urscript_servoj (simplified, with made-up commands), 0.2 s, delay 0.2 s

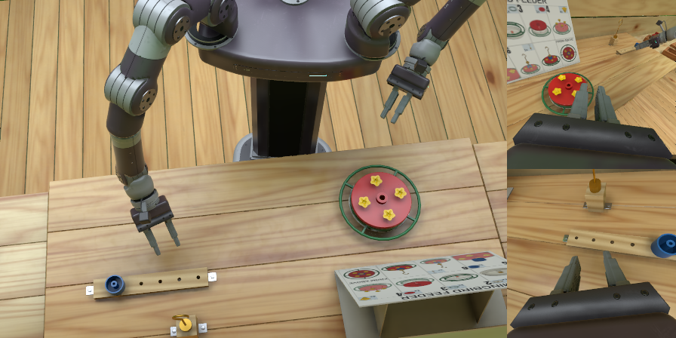R joints 29 62 53 55 109 40 15, 495 -278 83, 59 36 -72, 51 -86 -2, 43. L joints 117 51 43 113 50 43 -24, 154 265 227, 80 -40 -45, -46 -89 -1, 18. Torso joints 957. Base. Camera 945 13 1589, -41 -5 -91, -9 100 -2
right: servoj([0.5107, 1.0808, 0.9325, 0.9571, 1.8983, 0.6921, 0.2645])
right: rq_move(137)
left: servoj([2.0420, 0.8917, 0.7538, 1.9723, 0.8780, 0.7560, -0.4198])
left: rq_move(207)
set_torso([0.957])
set_base([0.000, 0.000, 0.0000])

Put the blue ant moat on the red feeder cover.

right: servoj([0.5812, 1.2832, 0.6993, 0.8060, 1.8730, 0.5828, 0.5164])
set_base([0.000, 0.000, -0.0001])
